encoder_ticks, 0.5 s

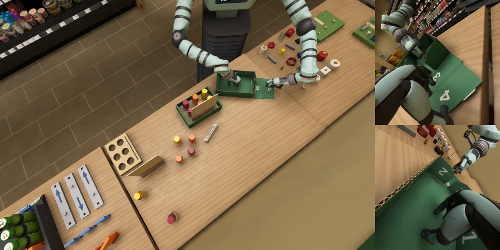R joints 68 30 -62 78 97 -62 -8, 524 20 14, 0 0 -100, 22 98 0, 22, tips 15 15 104, 14 62 105, 5 37 62. L joints 55 44 -34 57 134 -103 -55, 551 247 21, -2 -12 -99, 12 99 -12, 28, tips 13 -11 90, 13 -68 91, 5 -36 63. Torso joints 220. Base. Camera 1104 -210 956, -32 -6 -95, 0 100 -6
2819,2387,1346,2939,3148,1343,1954,22,15,15,104,14,62,105,5,37,62,2673,2554,1667,2700,3574,878,1422,28,13,-11,90,13,-68,91,5,-36,63,220,0,0,2048

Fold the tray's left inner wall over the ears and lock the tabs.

2808,2378,1341,2920,3141,1349,1937,37,12,5,105,13,75,106,5,37,62,2682,2560,1666,2710,3583,871,1440,29,13,-11,90,13,-68,91,5,-36,63,219,0,0,2048
